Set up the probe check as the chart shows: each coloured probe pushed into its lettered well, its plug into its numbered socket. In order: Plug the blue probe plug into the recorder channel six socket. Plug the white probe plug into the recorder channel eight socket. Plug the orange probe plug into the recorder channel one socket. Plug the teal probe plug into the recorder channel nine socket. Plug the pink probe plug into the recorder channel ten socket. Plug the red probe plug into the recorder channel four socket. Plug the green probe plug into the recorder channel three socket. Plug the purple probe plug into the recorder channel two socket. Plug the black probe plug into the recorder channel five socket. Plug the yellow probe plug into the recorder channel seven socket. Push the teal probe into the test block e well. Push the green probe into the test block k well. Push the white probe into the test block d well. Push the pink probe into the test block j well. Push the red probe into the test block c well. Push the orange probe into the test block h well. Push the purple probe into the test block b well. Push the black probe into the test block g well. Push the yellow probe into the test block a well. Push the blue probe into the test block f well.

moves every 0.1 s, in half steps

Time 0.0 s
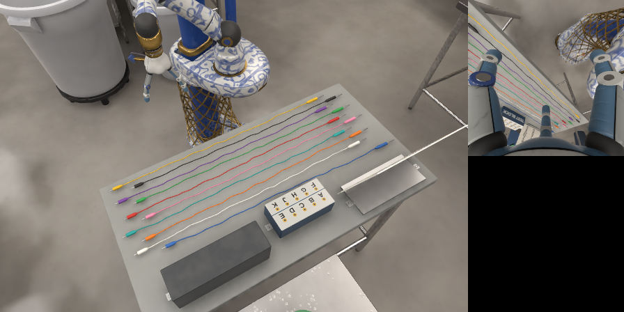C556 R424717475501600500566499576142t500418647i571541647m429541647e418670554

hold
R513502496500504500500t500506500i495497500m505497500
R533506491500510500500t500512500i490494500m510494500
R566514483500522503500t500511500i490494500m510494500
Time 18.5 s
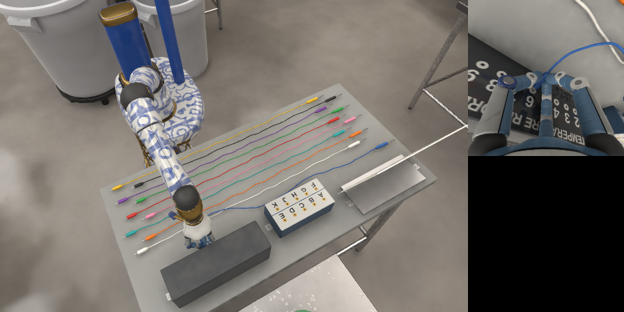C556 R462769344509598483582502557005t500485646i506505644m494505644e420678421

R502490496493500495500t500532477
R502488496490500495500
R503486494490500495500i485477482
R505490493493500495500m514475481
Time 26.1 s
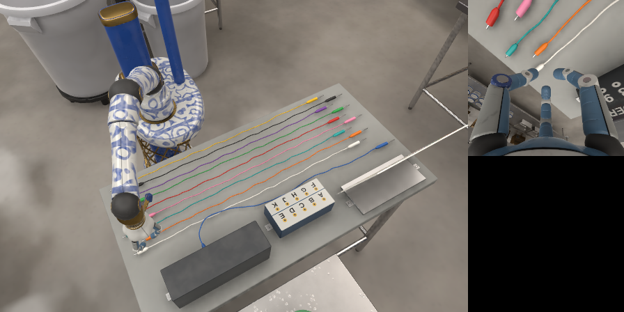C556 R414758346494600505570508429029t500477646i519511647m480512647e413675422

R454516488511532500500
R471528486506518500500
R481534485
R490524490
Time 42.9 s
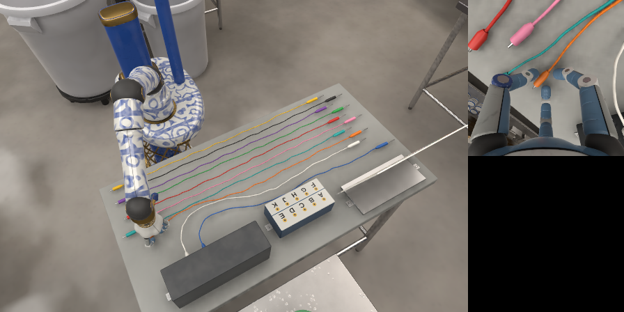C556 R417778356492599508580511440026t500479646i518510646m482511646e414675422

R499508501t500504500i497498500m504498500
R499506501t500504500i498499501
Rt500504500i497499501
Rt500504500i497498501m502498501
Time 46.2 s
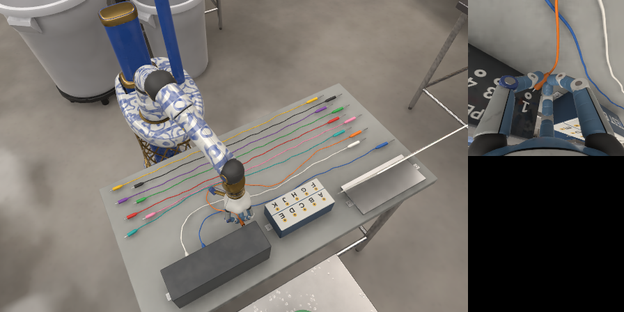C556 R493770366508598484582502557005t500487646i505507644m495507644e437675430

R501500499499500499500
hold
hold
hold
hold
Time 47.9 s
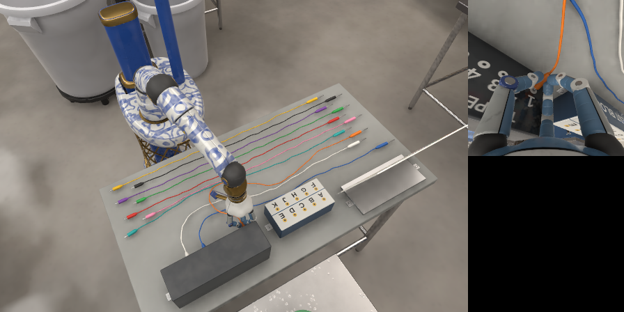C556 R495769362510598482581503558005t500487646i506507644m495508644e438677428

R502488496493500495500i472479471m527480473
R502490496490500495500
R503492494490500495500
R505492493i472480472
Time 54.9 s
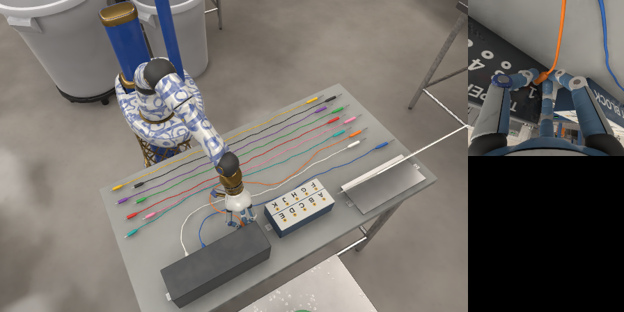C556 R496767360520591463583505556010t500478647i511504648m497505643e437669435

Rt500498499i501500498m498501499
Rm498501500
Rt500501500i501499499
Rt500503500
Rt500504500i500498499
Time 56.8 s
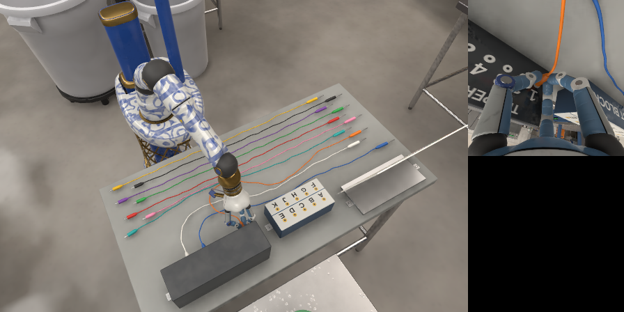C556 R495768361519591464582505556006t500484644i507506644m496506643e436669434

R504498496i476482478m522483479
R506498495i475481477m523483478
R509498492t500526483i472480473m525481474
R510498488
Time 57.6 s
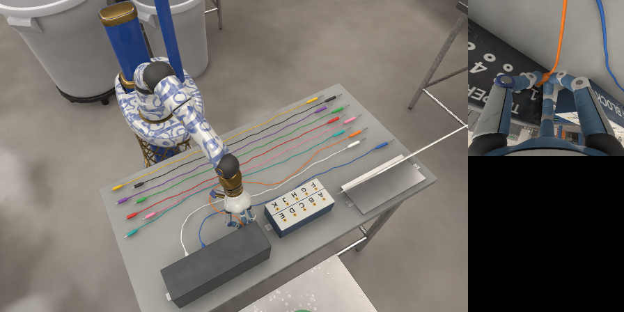C556 R495768360518592465583505556005t500485644i508507644m498506642e437670433

hold
hold
R512498489
hold
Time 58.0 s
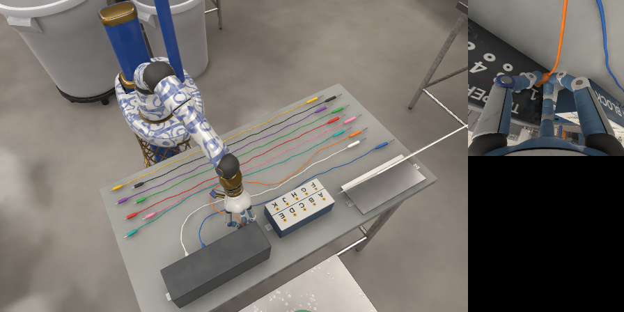C556 R495768360518592465583505556005t500485644i508507644m498506642e437670433

R513500491
hold
hold
R510498490
hold
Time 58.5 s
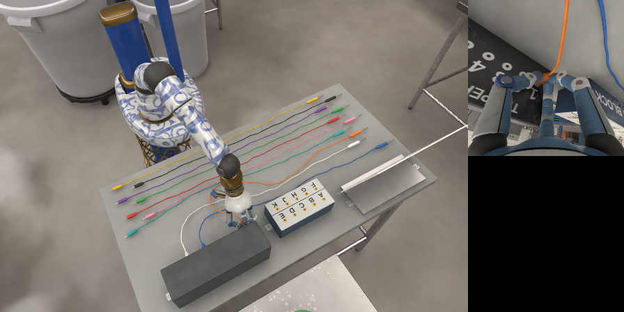C556 R496768360518592465583505556005t500485644i508507644m497506642e437670433

hold
hold
hold
R510496490
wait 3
R504496496t500513493i483489488m513490489
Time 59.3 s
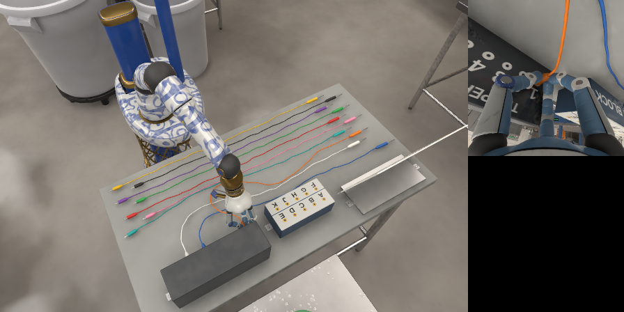C556 R496768360518592465583505556005t500485644i508507644m497506642e437670433

R500496500496498498500t500501500i499500500m501500500
R497498503496498498500t500499500i501500500m499500500
R494498505497498497500t500499500i501500500m499501500
R493500504t500499499i501500499m499501499
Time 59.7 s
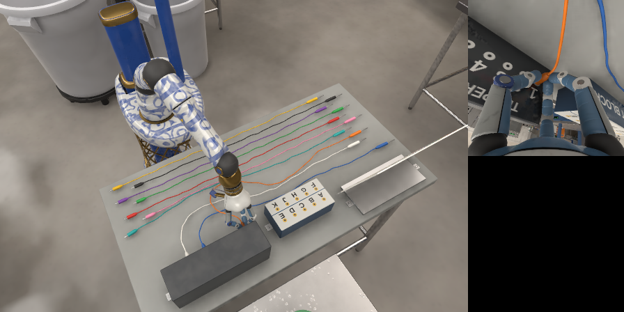C556 R495767360520591463582505556009t500483644i510508645m495507643e437669435

Ri500500499
hold
Rt500501500
Rt500503500
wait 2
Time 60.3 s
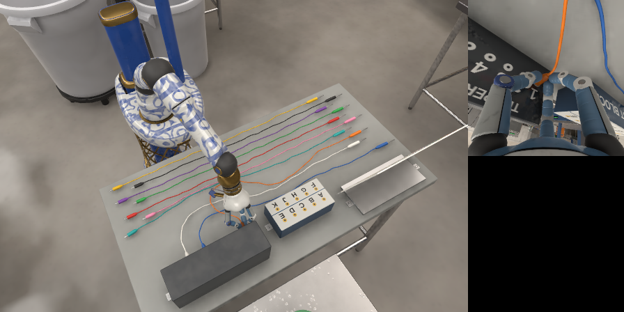C556 R495767361520591463582505556009t500484644i510509644m495508642e436668435

R501502499501500501500t500502500
R500504497t500495503i505500502m493499504
R500502497501500501500t500500501i498496499m498496501
Rt500512494i484488489m513488491
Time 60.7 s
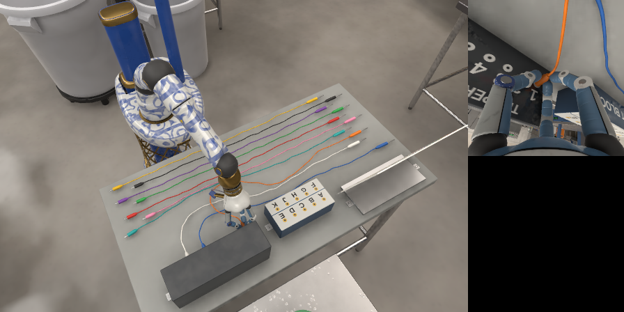C556 R495768360519591464582505557013t500482646i512509645m491508645e436669434

R500500500t500525485i471481476m527482477
Rt500526483i471481474m528481473
R501498499t500527483m526480474
R503498497i473482476m526481474
R506498492i474482476
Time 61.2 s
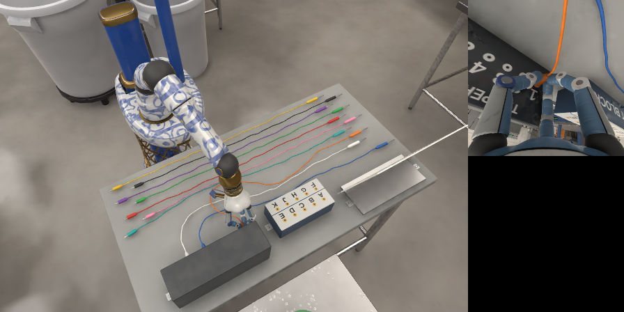C556 R495768360519591464582505557005t500485644i507506643m496506643e437669434

R510496488
hold
R506498492
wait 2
R502498496t500514493i485489490m514489489
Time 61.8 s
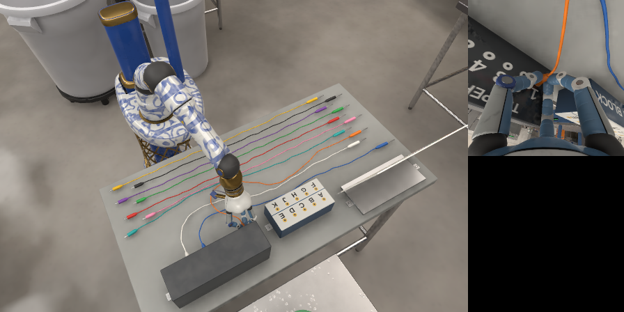C556 R496768360519592464583505556005t500486644i507506643m497507643e437670433

R499498501497500497500t500501500i499500500m501500500
R496498504t500499500i501500500m499500500
R494498508t500499500i501500500m499501500
R495500507t500499499i501500499m499501499
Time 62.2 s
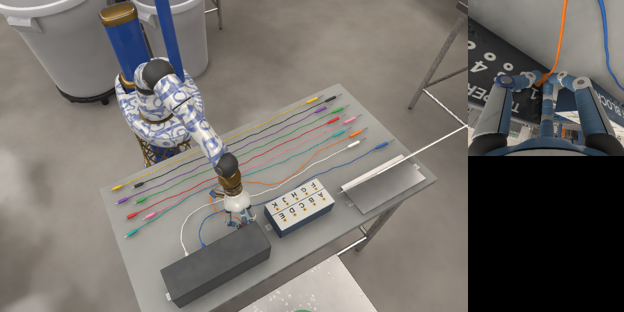C556 R495767360520591463583505556009t500484645i509508644m494508644e436669435

hold
hold
Rt500498501i504502501m493502501
Rt500498502i506502503m491502503
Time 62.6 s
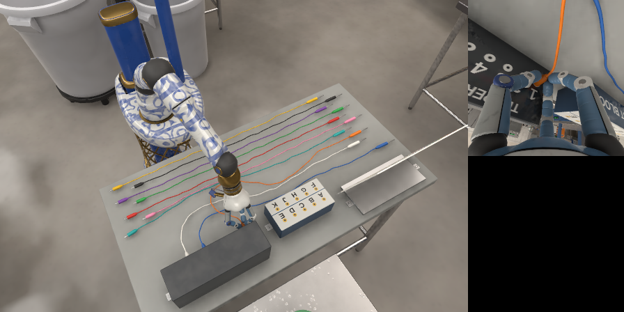C556 R495767361520591463583505556013t500482645i511508644m491509644e436668435

R500498500497500500500t500498502i507502503m491502503
Rm494501502
R499500501500500500500t500499501i503501501m496500501
hold
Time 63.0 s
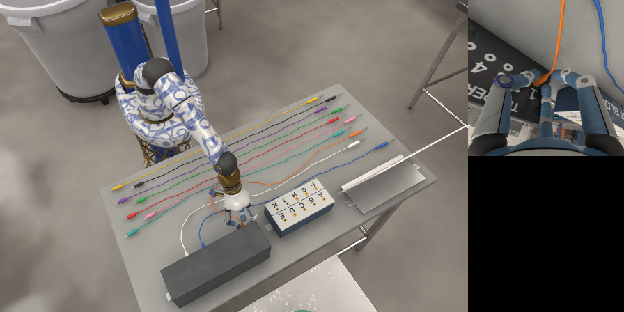C556 R495767361520591463583505556023t500480647i516510646m484510646e437668435

Rt500499500
R497496503i501500500
R488478517503504500500
R472458529503512500500
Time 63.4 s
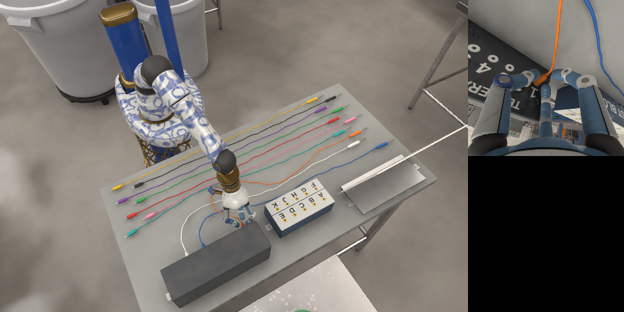C556 R493765363519591463584504554024t500480646i517510646m483510646e436666436

R446454531508526500500
R421464521514540501500t500497500i503501500m497502500
R402480506518550502500
R394492497520554501500
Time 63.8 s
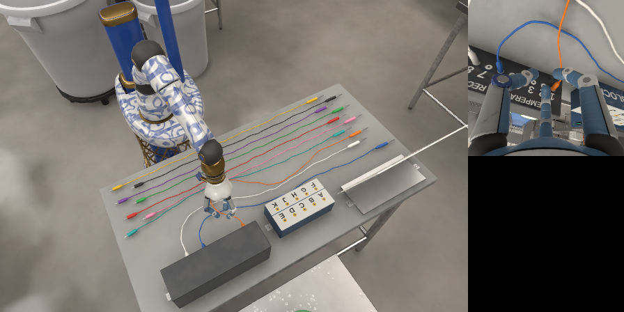C556 R476758367509594468596500528029t500477646i519511646m481511646e430659443

R390498493520554501500i501501500
R387498490521556502500
R389498492521556502500
R389498492520554501500
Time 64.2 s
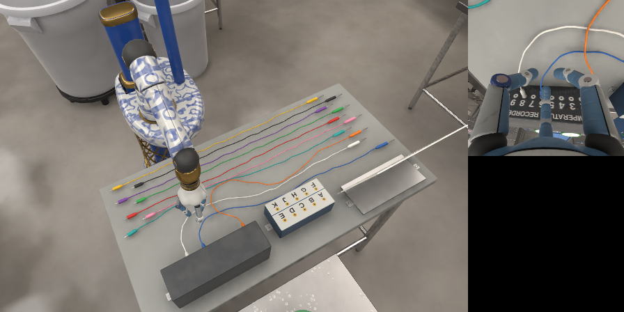C556 R453758366499598480599499488030t500477646i520511646m480512646e424657442

R383498491518552502500
R373498490518550502500
R367500489518548502500
R366500491517548501500
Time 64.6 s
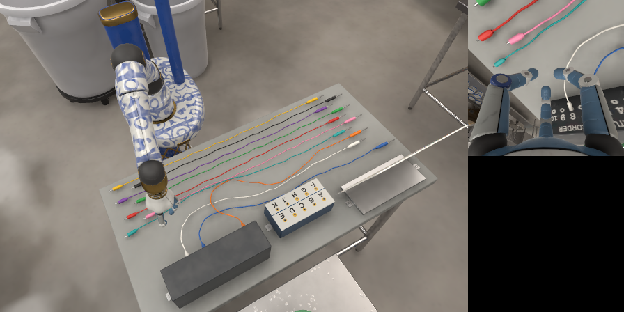C556 R426758364494600495589503454030t500477646i520512646m480512646e416658439

R366498491515548502500
R369498491515546502500
R393506490514538501500
R421516489510528502500
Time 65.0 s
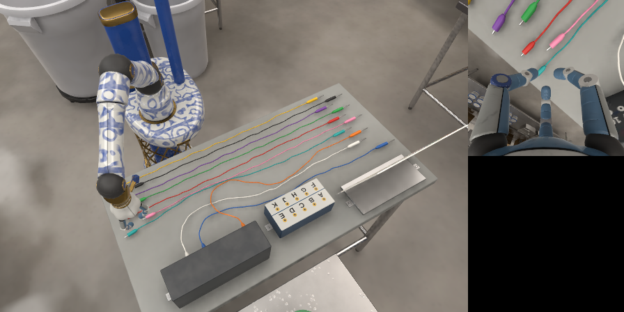C556 R401759363494600507571509430030t500477646i520512646m480512646e408662433

R452528484504514502500
R477534484
R492524488
hold
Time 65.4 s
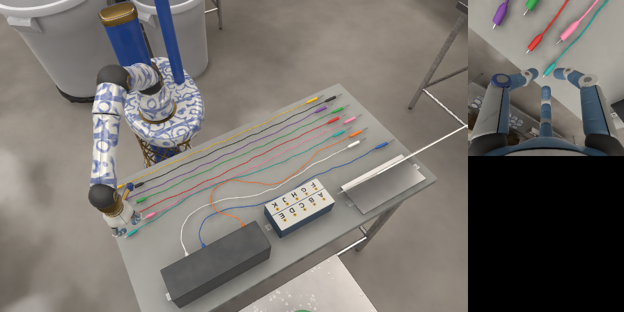C556 R396764360494599508568510427030t500477646i520512646m480512646e405667428

hold
hold
hold
hold
R506520497
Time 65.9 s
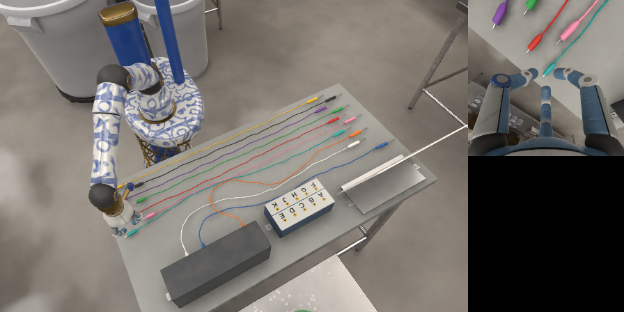C556 R396764360494599508568510427030t500477646i520512646m480512646e406667428

R510540493
R510550490
R509546492
R506540495
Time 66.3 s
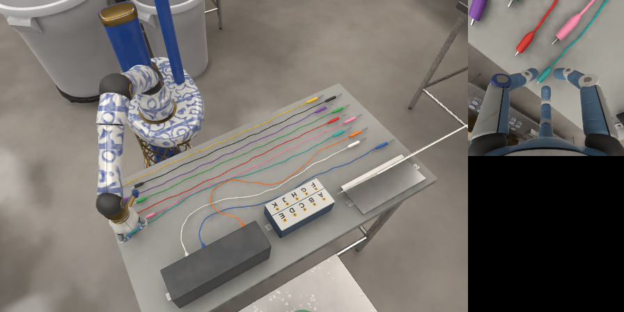C556 R398774359494599508568510427030t500477646i520512646m480512646e406672424

R503530497t500502500i498499500m502499500
R500520500t500505498i494496497m506496497
R499512501t500502500i499499500m501499500
R500508503t500504501i497498501m503498501
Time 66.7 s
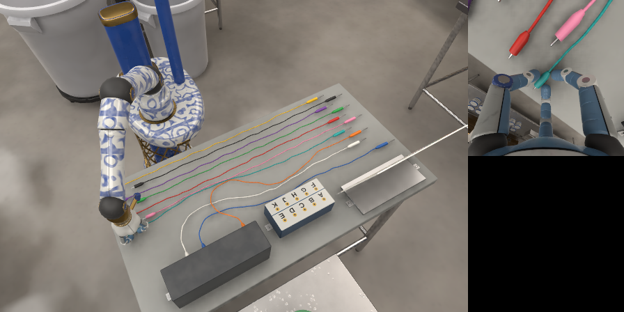C556 R398778358494599508568510427023t500480645i516509645m483509645e406674423

R499506501t500502501
Rt500504500i497499501m502499501
R499506501t500505500i496498500m504498500
Rt500505500i495498500m504498500
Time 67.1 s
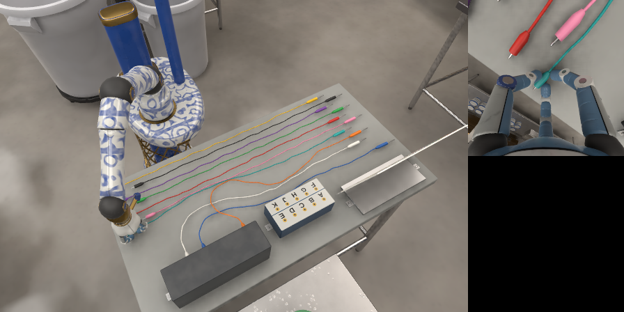C556 R398778358494600508568510427016t500484647i514508646m486508646e406674423

Rt500499500i496498500
Rt500506497i493496497m506496497
Rt500516491i482489488m517490489
R499506501t500525485i474484479m526485480
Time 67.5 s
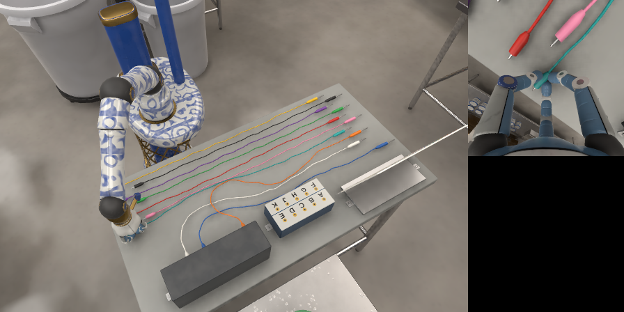C556 R398778359494600508568510427007t500485646i507507644m493507643e406674423

Rt500525484m523485481
Rt500525485i480483483m518484484
Ri481482483m516483485
Rm516482485
Rt500523487i481481483
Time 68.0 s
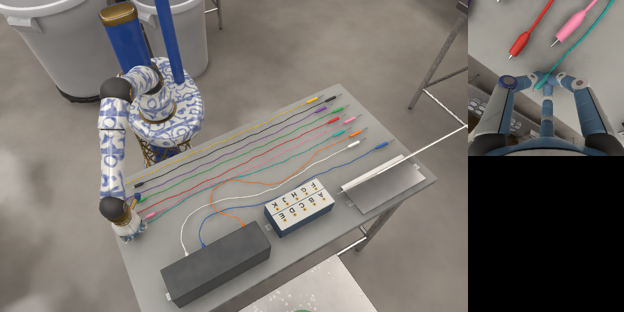C556 R398779359494599508568510427005t500487645i506507643m495507643e406674423

R500498500500498500500
R504478499500490500500t500524486i482481483m515481485
R510456496499482499500
R521454494496468498500
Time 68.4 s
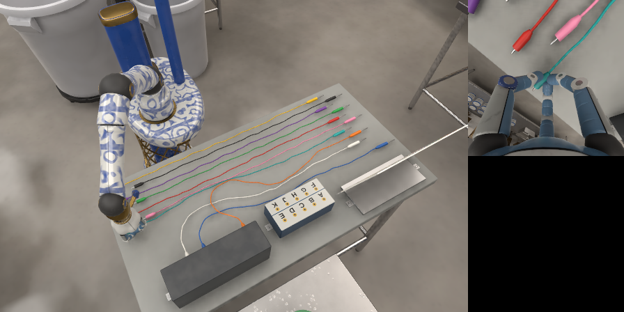C556 R400773358494600507575509434005t500486645i506507644m495507643e406672424

R532468490493458498500
R544482486492450497500t500524485i483480483m514481485
R552490482492446497500
R556496481492444497500i484480484m514480485
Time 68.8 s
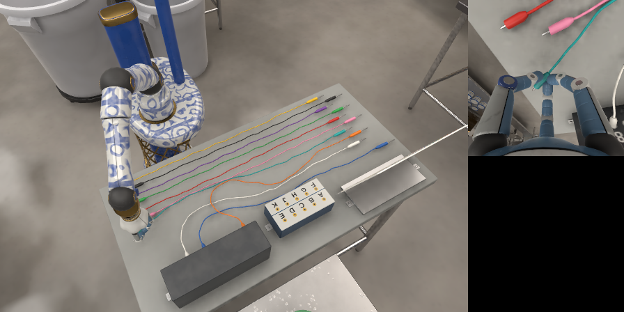C556 R409769355494600498594505465005t500486645i506507644m495507643e408669427

R559498481492444497500
R557496482492444497500t500525485i485480484m513480486
R556496481492444497500
R556496481490444495500
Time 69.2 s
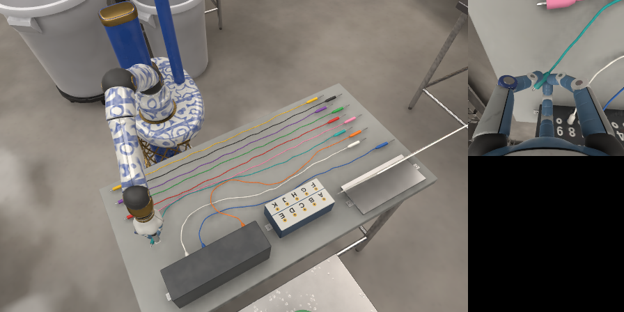C556 R421769350498600491600502506005t500486646i506507644m495507643e409669426

R556496481490444495500m512480486
R555496479490444495500t500525484i486480485m511479486
R552498476492446497500
R545500472492456497500
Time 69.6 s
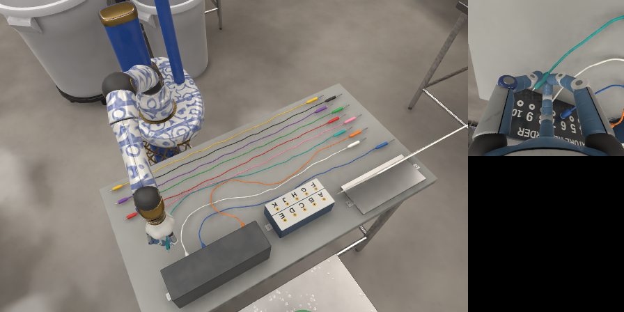C556 R433768345505599486590502544005t500486645i506507644m495506643e408671425

R539502469494468497500i487479485m510479487
R532506464496478498500
R527508461496486498500
R518504472499492499500
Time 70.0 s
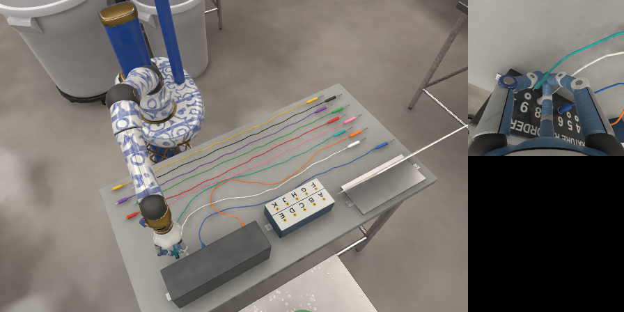C556 R439769338508598484582502557005t500486646i506506644m495506643e410678420

R508500488i488479486m509479488
R502500496
Rt500526484m508478488
hold
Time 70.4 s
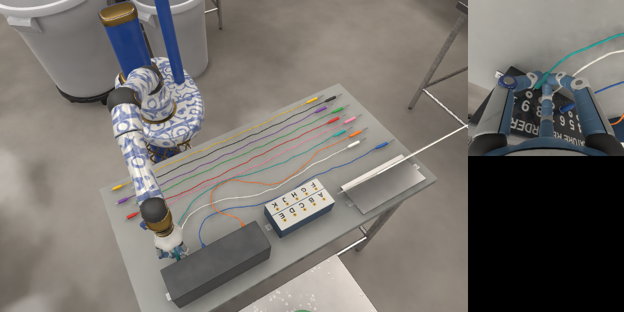C556 R440770337509598485582502558005t500486646i507506644m494506644e411680419

R500498500i489478486m508478488
hold
hold
R505498493497498500500
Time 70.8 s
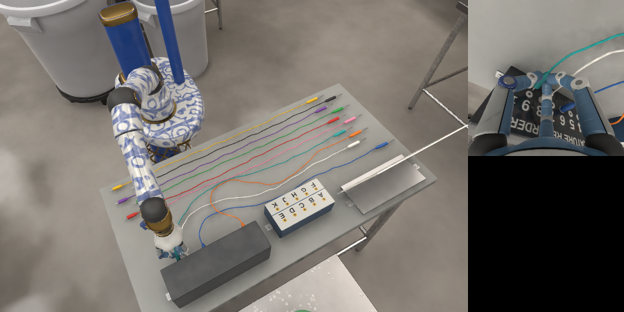C556 R440769337509598484582502557005t500486646i507506644m494506644e411680419

R508496488497496500500
R509500486
R509504489
R506502492499500499500
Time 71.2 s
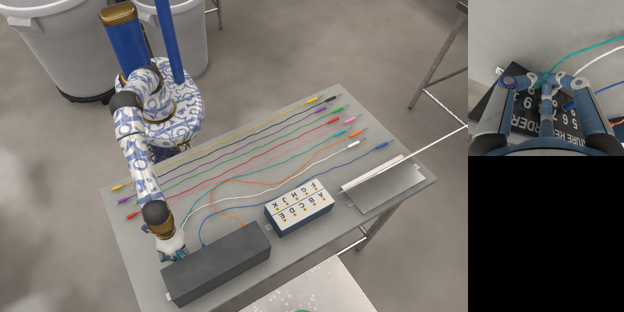C556 R442770334509598484581503559005t500486646i507505644m494505643e412682417

R503496492496500498500t500527483i489479487m507480489
hold
hold
hold
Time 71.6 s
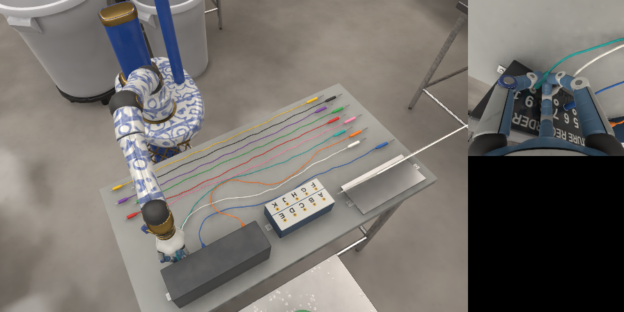C556 R442769334509598482581503559005t500486646i507506644m494506643e412682417

R503494497497500497500t500531478i484476481m512477484
R501488499494500497500i483476480m513476483
R503486497492500497500t501532477
R503488497490500495500m512476483
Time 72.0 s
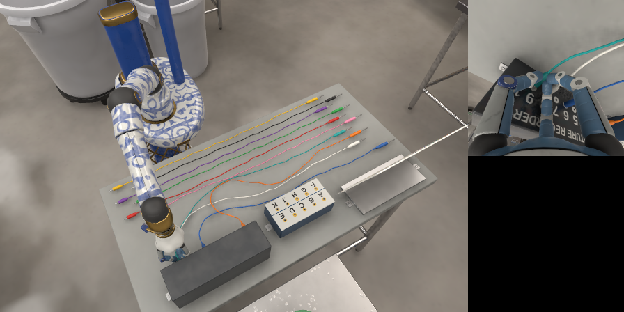C556 R442768333511597479581504559005t500486646i507506644m495506644e411680419

R505490493492500494500
R505492493492500494500m512475483
R506494492
R505496493496498498500
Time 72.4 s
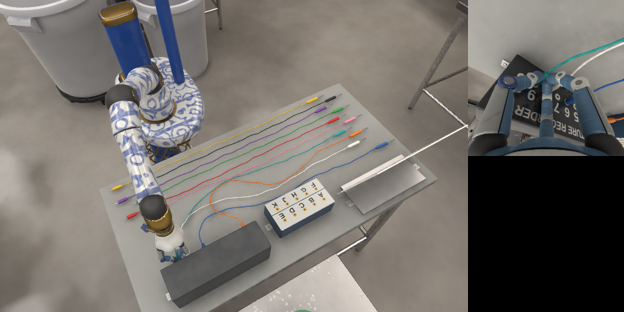C556 R442767333513596475581504558005t500486645i507506644m495506644e409678420

R503498494t501531477i484475480m511475483
R502498496496500498500
hold
hold
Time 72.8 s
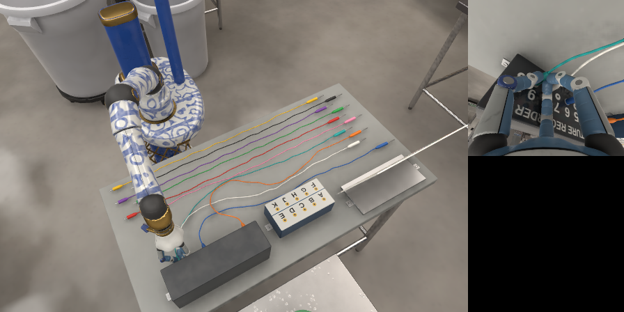C556 R443767332514596474581504558002t500489643i508505645m496504643e409678420

R501498499t501524485i484482485m511482487
R500504500t500507497i494494495m502496498
Rt500496502i503503501m496506504
Rt500488503i511509503m489510505
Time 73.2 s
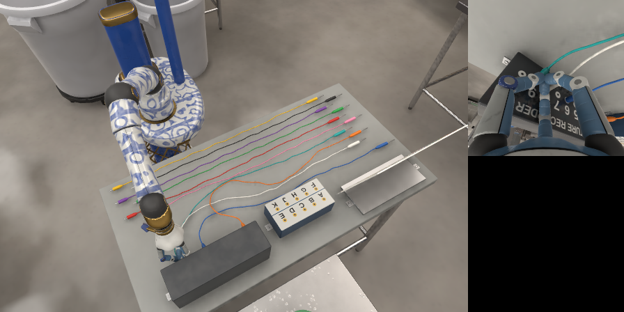C556 R443766332514595473581505558000t500489643i506502642m494500642e409677420

Rt500493503i507506504m493508504
Rt500495502i506503503m494506502
R501502499t500498500i503502501m494504501
R500506500492502494500t500499500m493504501
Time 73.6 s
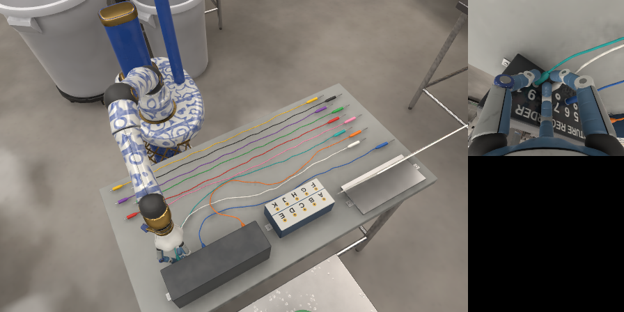C556 R442767333515595473581504558017t500481646i514509646m489509645e409677420

R498508504481504488500t500500499i502501500
R498506504483504491500t500501500m493502501
Rm497501501
Rt500500501m499500501
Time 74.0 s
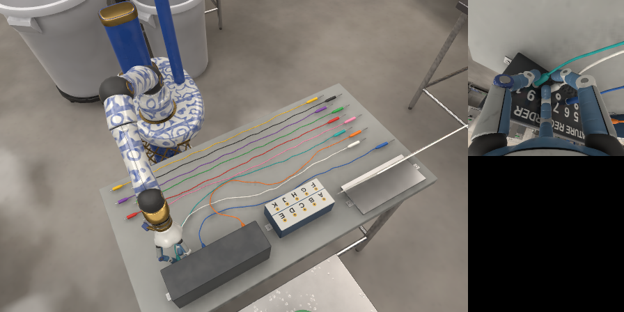C556 R442768333519591464582505556022t500481646i515509646m482511646e406674423

Rt500501501i500499501m500500501
Rt500503501i498498501m503498501
Rt500504500
Rt500505500i496498500m504497500
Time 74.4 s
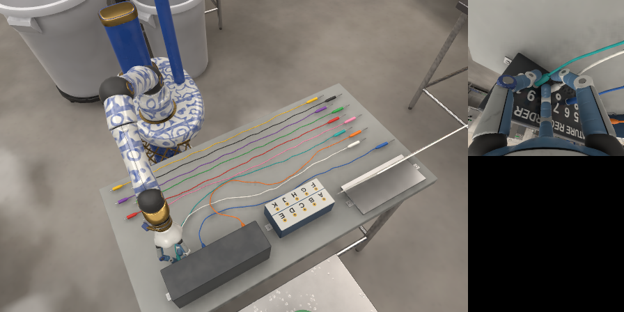C556 R442768333519591464582505556018t500483647i514508647m484509647e406674423

Rt500500499i495497500m505497500
Rt500499500i499500500m505497500
Ri500500499m505497499
Rt500506498i492495496m507496497
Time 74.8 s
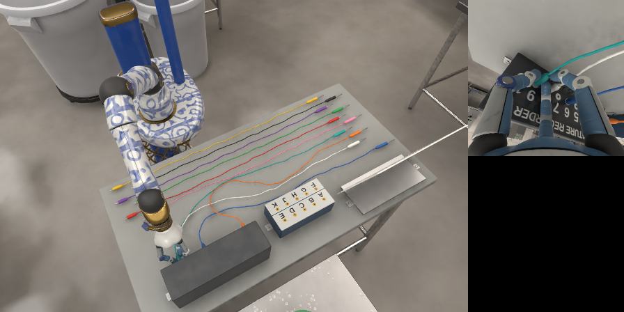C556 R442768333519591464582505556015t500482647i513508647m489507647e406674423

Rt500519490i478487485m519488486
Rt500525486i472483479m525485480
Ri477484482m520485483
R501498499t500524486i481484485m517486486
